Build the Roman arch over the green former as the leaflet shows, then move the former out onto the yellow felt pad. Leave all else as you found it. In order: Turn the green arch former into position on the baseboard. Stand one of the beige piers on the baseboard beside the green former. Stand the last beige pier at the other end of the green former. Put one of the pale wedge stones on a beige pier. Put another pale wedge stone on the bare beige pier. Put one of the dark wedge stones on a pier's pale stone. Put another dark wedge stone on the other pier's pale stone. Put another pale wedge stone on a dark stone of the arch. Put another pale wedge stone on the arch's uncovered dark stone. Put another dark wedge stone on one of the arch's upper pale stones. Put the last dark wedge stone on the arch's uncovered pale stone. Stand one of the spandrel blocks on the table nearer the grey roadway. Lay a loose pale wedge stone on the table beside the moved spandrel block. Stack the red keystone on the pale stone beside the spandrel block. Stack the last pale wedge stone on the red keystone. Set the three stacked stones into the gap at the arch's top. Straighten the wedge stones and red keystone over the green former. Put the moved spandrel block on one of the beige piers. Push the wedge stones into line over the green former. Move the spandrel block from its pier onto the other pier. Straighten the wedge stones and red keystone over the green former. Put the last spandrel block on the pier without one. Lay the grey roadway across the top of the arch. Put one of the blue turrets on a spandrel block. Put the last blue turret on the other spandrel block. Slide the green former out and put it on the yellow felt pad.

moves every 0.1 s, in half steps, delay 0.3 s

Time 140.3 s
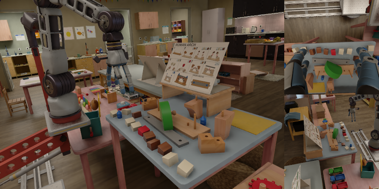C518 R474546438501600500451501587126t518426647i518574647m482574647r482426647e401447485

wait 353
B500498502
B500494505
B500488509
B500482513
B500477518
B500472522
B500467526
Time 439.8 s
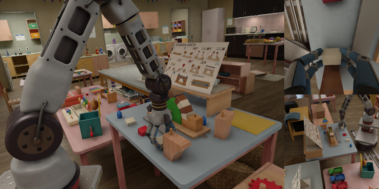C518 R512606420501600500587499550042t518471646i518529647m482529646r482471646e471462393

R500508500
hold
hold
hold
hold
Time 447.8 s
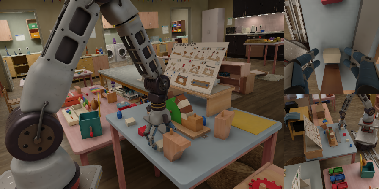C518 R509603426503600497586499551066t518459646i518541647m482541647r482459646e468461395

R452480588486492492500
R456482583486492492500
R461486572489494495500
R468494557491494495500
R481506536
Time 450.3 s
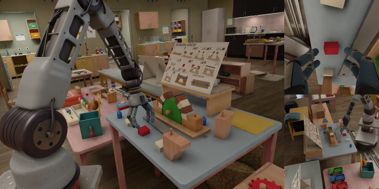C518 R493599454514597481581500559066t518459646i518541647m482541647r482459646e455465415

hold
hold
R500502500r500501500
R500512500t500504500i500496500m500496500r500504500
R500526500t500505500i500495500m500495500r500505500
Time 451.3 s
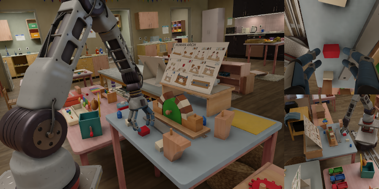C518 R493605454514597481581500559056t518465646i518536647m482536647r482464646e457468418

R500508500t500505500i500495500m500495500r500505500
Rt500501500i500495500m500495500r500505500
R500502500t500502499i500495499m500496499
Rt500508498i500487497m500488497r500511497
Rt500514496i500480494m500481494r500519494
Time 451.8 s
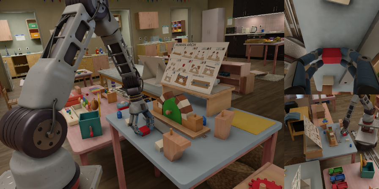C518 R493609454514597481581500559045t518470647i518531647m482531647r482470647e458470420

Rt500515496i500479494m500480494r500521494
R501498498r500520494
R502482494502500501500
R508466486504502501500t500513497
R523458459509504505500
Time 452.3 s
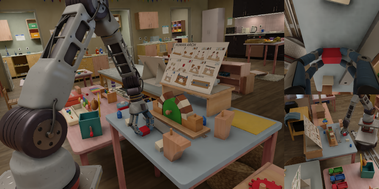C518 R493609454514597481581500559042t518471646i518529646m482529646r482471646e458470420

R538460430514506508500
R548462410518506510500
R551466407517508512500
R551470407515508511500
R548476412514506510500
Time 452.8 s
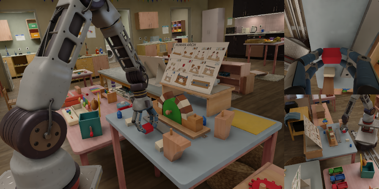C518 R500600442509599490583498556042t518471646i518529646m482529646r482471646e459461405

R540490424512506508500
R533504439510504507500
R520516462506502506500
R510522482503502503500
R501518496
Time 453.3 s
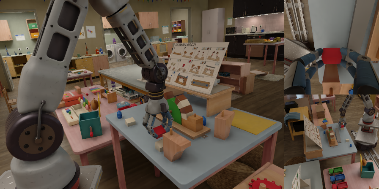C518 R512596420499600503586499551042t518471646i518529646m482529646r482471646e464457389

R501508498
R500502500
hold
hold
hold
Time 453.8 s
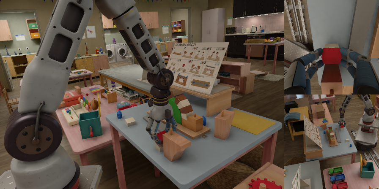C518 R513599419499600504586499550042t518471646i518529646m482529646r482471646e467459388

hold
hold
hold
hold
hold
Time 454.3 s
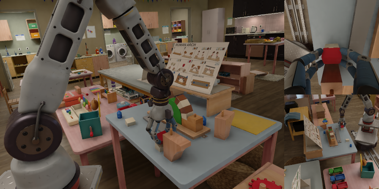C518 R513599419499600504586499550042t518471646i518529646m482529646r482471646e467459389

hold
hold
hold
hold
hold
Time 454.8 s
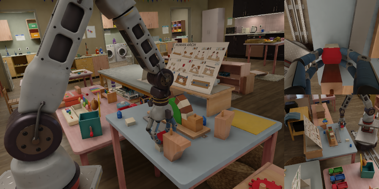C518 R513599419499600504586499550042t518471646i518529646m482529646r482471646e467459389

R501506498501500502500
R503512497503498505500
R504516495
R501514496
R501510498
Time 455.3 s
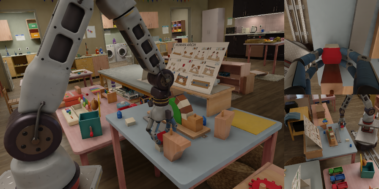C518 R513600419497600505586500551042t518471646i518529646m482529646r482471646e469459389

hold
R500502500
hold
hold
hold
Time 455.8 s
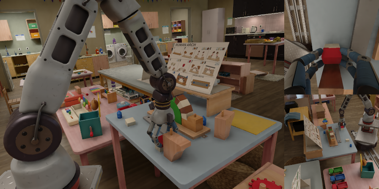C518 R513602418496600505586501551042t518471646i518529646m482529646r482471646e471461389

hold
hold
hold
hold
hold
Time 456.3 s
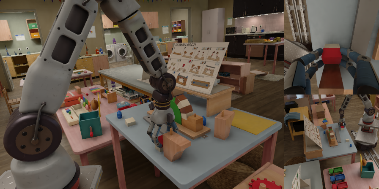C518 R513602418496600505586500551042t518471646i518529646m482529646r482471646e471461389

hold
hold
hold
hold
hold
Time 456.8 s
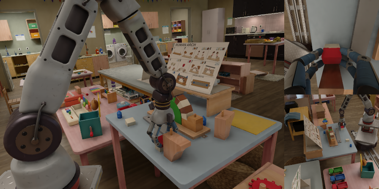C518 R513602418496600505586500551042t518471646i518529646m482529646r482471646e471461389

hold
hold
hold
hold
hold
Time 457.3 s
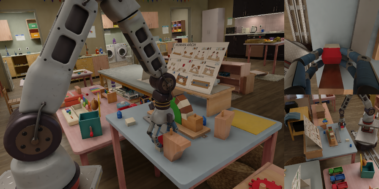C518 R513602418496600505586500551042t518471646i518529646m482529646r482471646e471461389

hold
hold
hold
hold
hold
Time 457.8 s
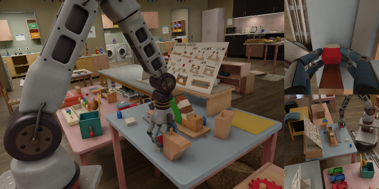C518 R513602418496600505586500551042t518471646i518529646m482529646r482471646e471461389

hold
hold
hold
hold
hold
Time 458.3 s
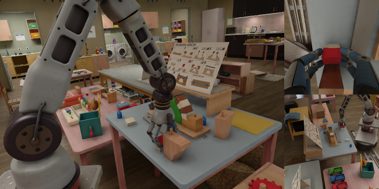C518 R513602418496600505586500551042t518471646i518529646m482529646r482471646e471461389

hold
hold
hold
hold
Rt500508498i500489497m500489498r500511497
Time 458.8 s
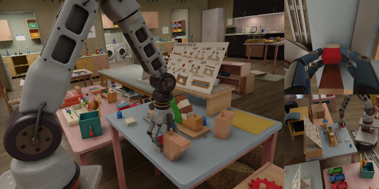C518 R513602418496600505586500551042t518471646i518529646m482529646r482471646e471461389

Rt500501500i500499500m500499500r500501500
Rt500499500i500501500m500501500r500499500
hold
Rt500499500i500501500m500501500r500499500
Rt500499500
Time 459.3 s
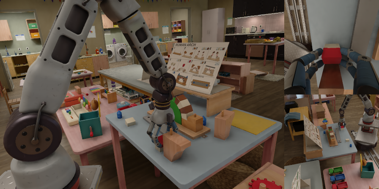C518 R513602418497600505586500551045t518470646i518531647m482531646r482470646e471461389

Rt500496500i500504500m500504500r500496500
R500496500t500492500i500508500m500508500r500492500
R499478504498500499500t500490500i500510500m500511500r500489500
R494460513498502499500t500489500i500511500m500512500r500488500
R476458543496502499500t500489500i500511500m500512500r500488500
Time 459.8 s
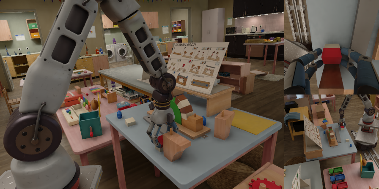C518 R513602418496600505586501551057t518463646i518537647m482536646r482464646e471460389

R459468573495504496500t500491500i500509500r500491500
R446482594493504496500m500505500
R443494598493504496500
R442502602493504496500
R440504601493504496500
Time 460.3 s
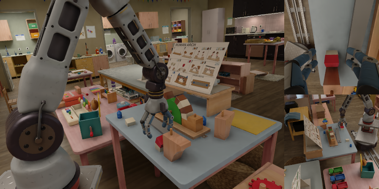C518 R506594431499600501587500549084t518450646i518549647m482550646r482450647e461457393

R442504602493504496500
R443506600493504496500
R443506600493504496500
R443506600494504498500
R446504596495504496500
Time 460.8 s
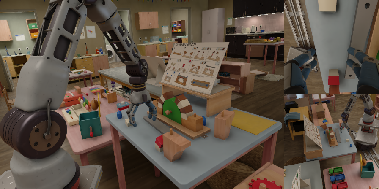C518 R491594457503600494589500546085t518449646i518550647m482550646r482450646e454461409

R449504591495502496500
R455506578495502496500
R464510562496502499500
R478516539498502499500
R489520522
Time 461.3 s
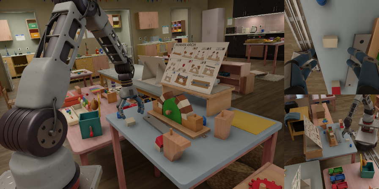C518 R477596480506599488590500543085t518449646i518550647m482550646r482450646e448469424

R496516507
R499508502500500500500
R500502500
hold
hold
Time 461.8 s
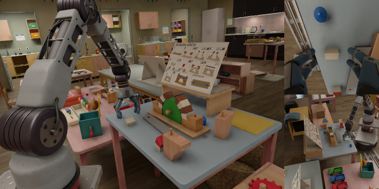C518 R473599486506599487591500542085t518449646i518550647m482550646r482450646e447473429

hold
hold
hold
hold
hold
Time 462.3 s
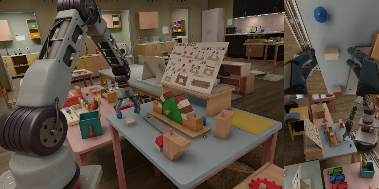C518 R473599486506599487591500542085t518449646i518550647m482550646r482450646e447473429

hold
hold
hold
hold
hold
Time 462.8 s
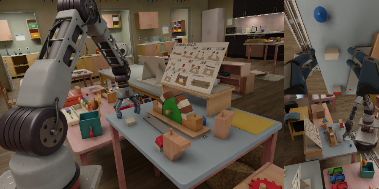C518 R473599486506599487591500542085t518449646i518550647m482550646r482450646e447473429

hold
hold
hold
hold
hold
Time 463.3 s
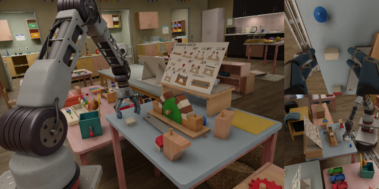C518 R473599486506599487591500542085t518449646i518550647m482550646r482450646e447473429

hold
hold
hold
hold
R500514500t500504500i500499500m500499500r500501500
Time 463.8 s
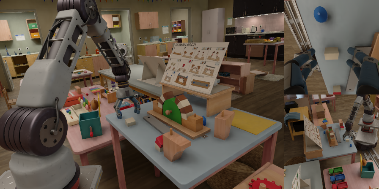C518 R473599486506599487591500542085t518449646i518550647m482550646r482450646e447473429

R500526500t500507500i500496500m500495500r500505500
R500536500t500510500i500492500m500492500r500508500
R500534500t500510500i500490500m500489500r500511500
R500530500i500489500m500489500r500511500
R498522499t500506500i500489500m500488500r500512500
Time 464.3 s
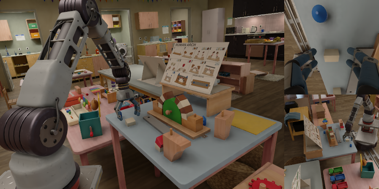C518 R473604486506599487591500543075t518456646i518547647m482546646r482454646e448475431

R500514500t500507500i500488500m500488500r500512500
R500510500t500509500i500495500m500495500r500505500
Rt500505500i500495500m500495500r500505500
Ri500499500m500499500r500501500
R500502500t500505499i500489498m500490498r500511498
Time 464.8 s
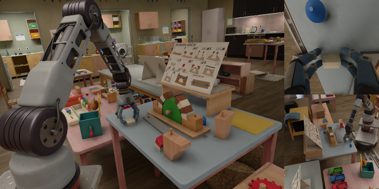C518 R473609486506599487591500542047t518469647i518531647m482531647r482469647e449478434

R500500500t500513496i500479494m500478494r500522494
R501484496502500501500t500519493i500471489m500469489r500531489
R506468487504500501500t500497501i500506501m500498500r500502500
R522458461509498505500i500516505m500498500r500502500
R538460436513498506500m500497500r500503500
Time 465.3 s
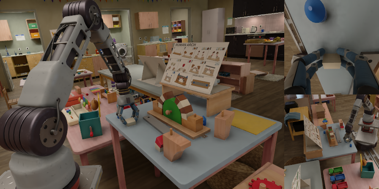C518 R473608486506599487591500543012t518483643i518511641m482529646r482471646e448477433

R548460416516498509500
R552464411518496510500m500495500r500505500
R555466408518496510500m500494500r500506500
R553466409518496510500r500507499
R553466409518498510500m500493499
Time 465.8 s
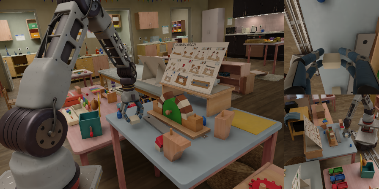C518 R484597468500600501589500545037t518474646i518527646m482530647r482470647e453465416

R551466409518498510500r500507498
R551468409518496510500m500492498r500508498
R553468409518496510500
R553470407518496510500m500491497r500508498
R553474407516496509500r500509498
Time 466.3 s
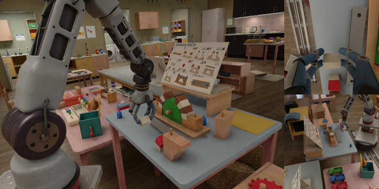C518 R496590447492598515588500547037t518473646i518527646m482530648r482470647e457456395

R550484411516496509500m500490498
R548496418515496507500m500490498r500510498
R539514434513496506500
R527530454511498505500m500489497r500511497
R514534475507498504500
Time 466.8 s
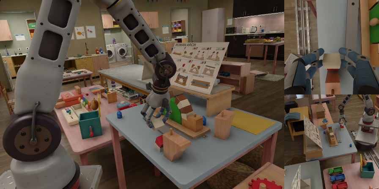C518 R510584424483594530587500549037t518473646i518527646m482530647r482470647e463455380

R505528489m500488497r500512497
R502518499500500500500
hold
R500502500m500487497r500513497
hold
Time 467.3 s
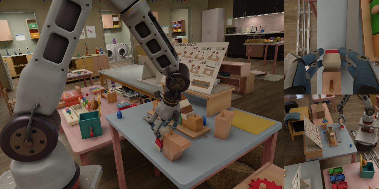C518 R513591418480592535586500551037t518473646i518527646m482529647r482471647e472458378

Rm500486497r500514496
hold
Rm500485497
Rr500515496
Rm500484497r500515497
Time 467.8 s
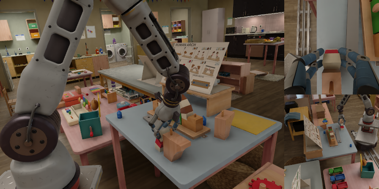C518 R513591418480592535586500550037t518473646i518527646m482530647r482471647e472459378

hold
Rm500483496
Rr500516496
Rr500517496
Rm500483496
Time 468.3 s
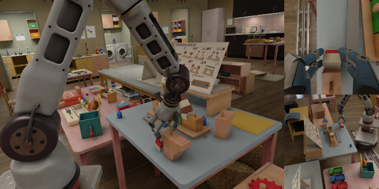C518 R514591418480592535586500550037t518473646i518527646m482529647r482471647e472459378

hold
Rm500482495r500518495
hold
Rr500519495
Rm500481495
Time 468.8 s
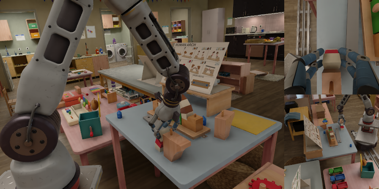C518 R514591418480592535586500550037t518473646i518527646m482529647r482471647e472459378

hold
Rm500481494r500520494
R500504500
R501510498m500480494
R501512498500498500500r500521494
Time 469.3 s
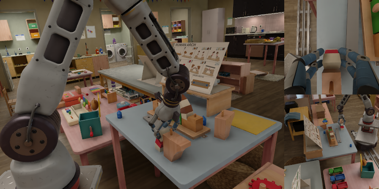C518 R514591418480592535586500550037t518473646i518527646m482529647r482471647e472459378

R500512500
R500508500r500522494
R500506500m500479493
hold
hold
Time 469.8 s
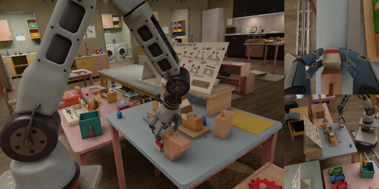C518 R514594418480592535586500551037t518473646i518527646m482529647r482471647e474460379

Rr500523493
Rm500478493
Rr500524493
hold
hold
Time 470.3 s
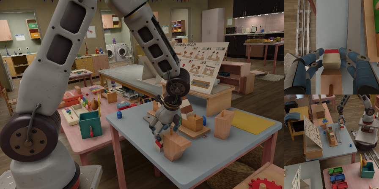C518 R514594418480592535586499551037t518473646i518527646m482529647r482471647e474460379

Rm500477493r500525493
hold
hold
Rr500525492
Rm500476492r500526492
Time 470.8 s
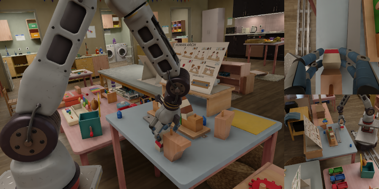C518 R514594418480592535586499551037t518473646i518527646m482529647r482471647e474460379

hold
hold
Rm500475492r500527491
hold
hold
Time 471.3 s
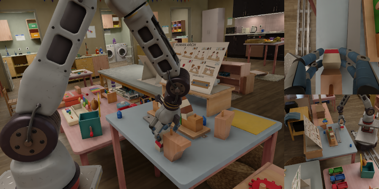C518 R514594418480592535586499551037t518473646i518527646m482529647r482471647e474460379

hold
Rm500474492r500528491
hold
Rr500528490
Rr500528490
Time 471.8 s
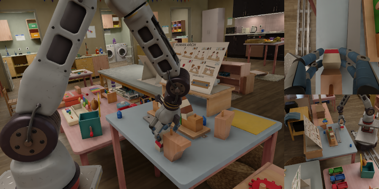C518 R514594418480592535586499551037t518473646i518527646m482529647r482471647e474460379

Rm500473491
Rr500528490
Rr500529490
Rm500472491
hold
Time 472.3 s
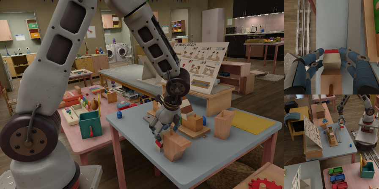C518 R514594418480592535586499551037t518473646i518527646m482529647r482471647e474460379

Rr500529489
Rm500471490
Rr500530489
hold
hold
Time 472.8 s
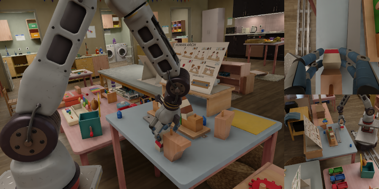C518 R514594418480592535586499551037t518473646i518527646m482529647r482472647e474460379

Rm500470490
hold
Rm500470489
Rr500531488
Rm500469489
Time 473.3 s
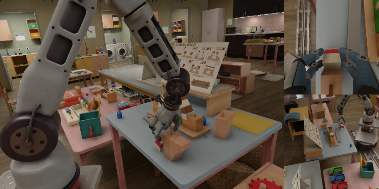C518 R514594418480592535586499551037t518473646i518527646m482529647r482472647e474460379

hold
hold
Rm500468488
hold
Rr500532488
